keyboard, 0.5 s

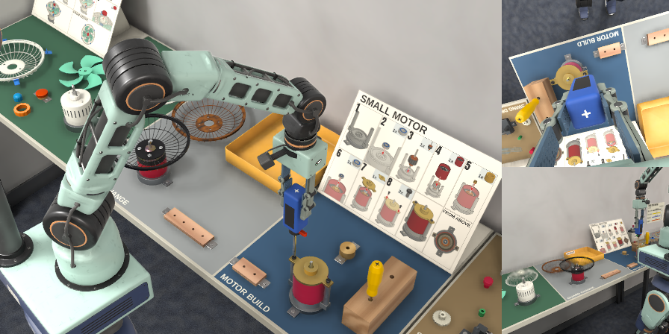R 83 1124 1041, -1 100 -1, -74 -1 68, 41. Base. Camera 1418, -1 70 72, 100 1 0

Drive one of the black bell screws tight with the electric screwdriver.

> f1 x9
